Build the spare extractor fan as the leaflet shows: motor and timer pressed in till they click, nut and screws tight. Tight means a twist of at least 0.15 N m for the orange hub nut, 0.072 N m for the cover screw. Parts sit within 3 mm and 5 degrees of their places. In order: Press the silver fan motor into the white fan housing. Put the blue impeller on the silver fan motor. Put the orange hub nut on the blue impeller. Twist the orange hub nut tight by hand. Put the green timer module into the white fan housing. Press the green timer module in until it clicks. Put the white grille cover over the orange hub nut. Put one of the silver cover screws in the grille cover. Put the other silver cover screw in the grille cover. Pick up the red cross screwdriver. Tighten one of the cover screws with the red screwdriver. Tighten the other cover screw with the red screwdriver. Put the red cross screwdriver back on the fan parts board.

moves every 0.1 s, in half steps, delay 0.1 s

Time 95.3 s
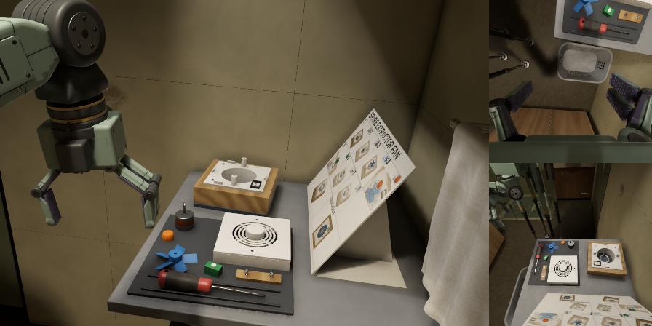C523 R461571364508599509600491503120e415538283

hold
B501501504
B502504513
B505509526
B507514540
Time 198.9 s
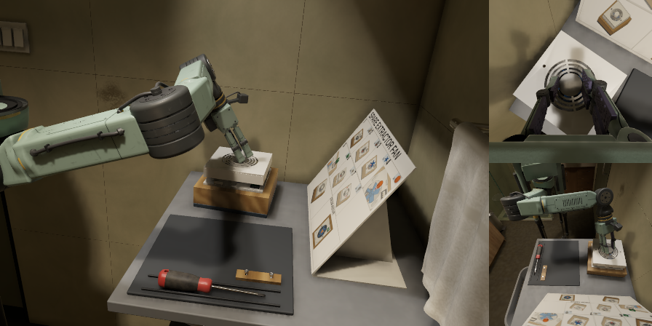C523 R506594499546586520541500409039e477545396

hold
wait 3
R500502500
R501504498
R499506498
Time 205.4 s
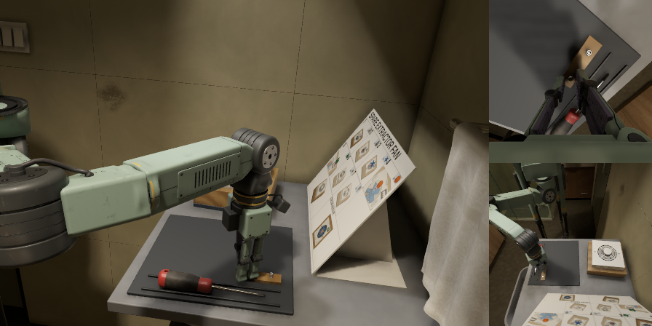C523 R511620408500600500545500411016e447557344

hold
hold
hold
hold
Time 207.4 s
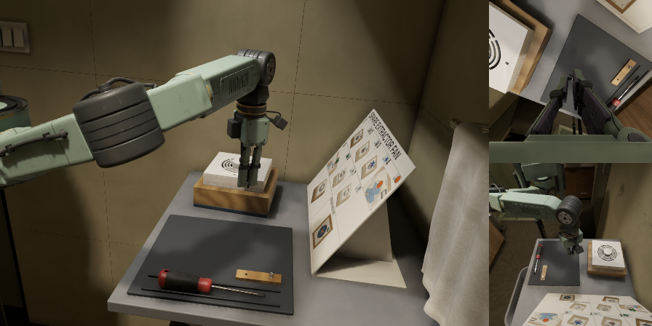C523 R510591454500600499536500407008e466539373

R496500632500508500500e553526607
R496502630502508501500
R495500627501508498500
R495500627501508498500
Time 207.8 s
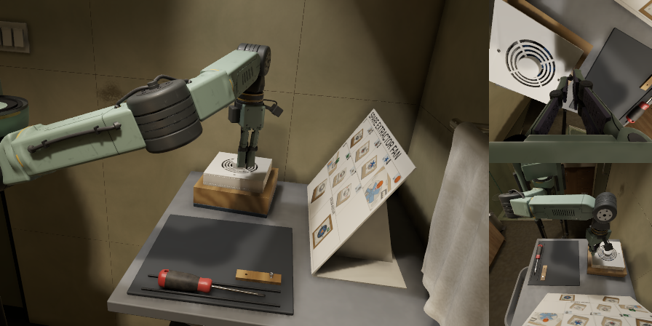C523 R509591485499600499529499404008e477542402

R497502628501508498500
R498504624502508499500
R497508613503508497500
R498520574
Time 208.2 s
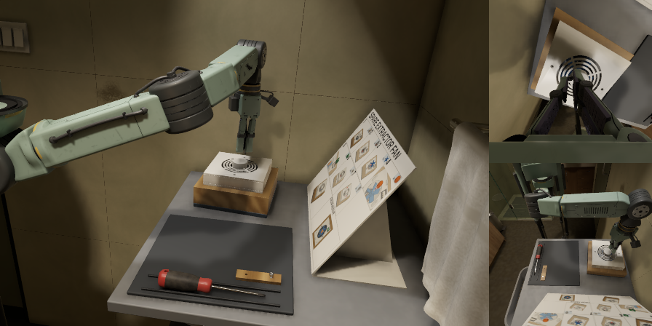C523 R508592511499600499524499403008e478543427

R499532531501502498500
R503526503
hold
R502500499
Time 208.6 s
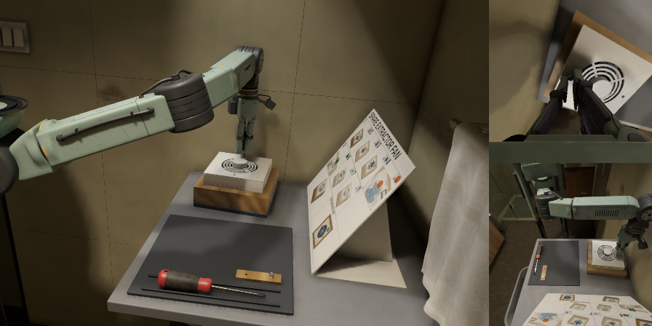C523 R508597515500600499523499403008e478545430

hold
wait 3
R500502500
R500504500
R500508500
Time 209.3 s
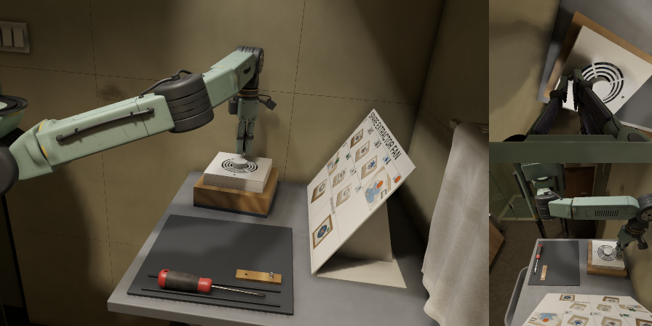C523 R508597515500600499523499403008e478546430

R501508498
R500510500
R500510500502500501500
R498510499
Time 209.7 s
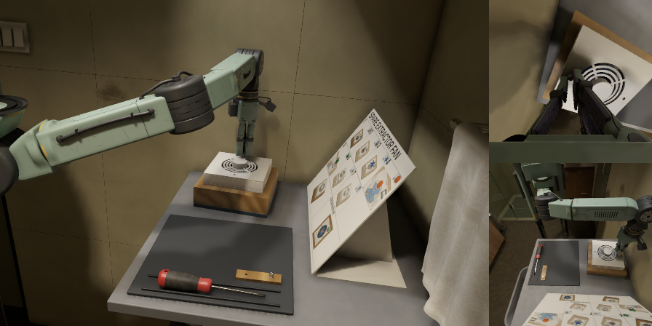C523 R508599514500600499523499403008e478546430

R500508500
R500508500
R500504500498500499500
R500502500
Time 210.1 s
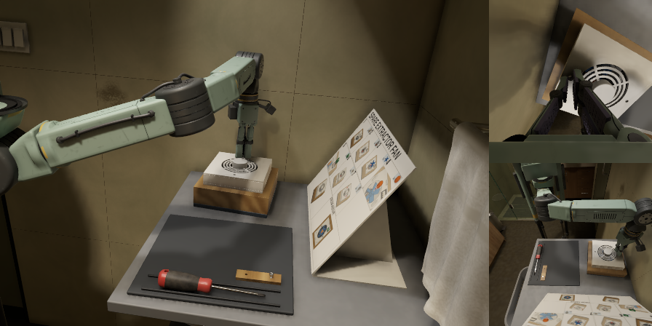C523 R508600514500600500523500403008e479547429

hold
hold
R499502502500540500500
R501502504500580500500
R501502504500600500500
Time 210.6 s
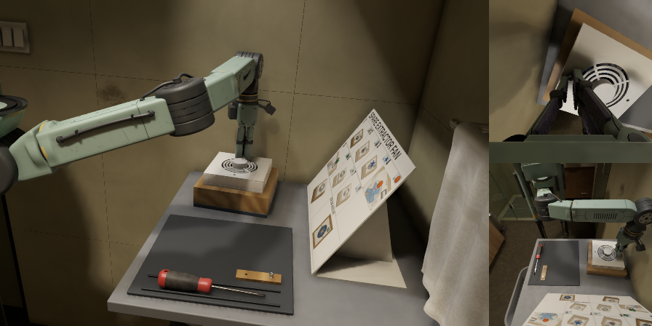C523 R508600515500600500513500401008e479547429

R501502504500602500500
R503502505500602500500
R503502505498602499500
R503502503500602500500
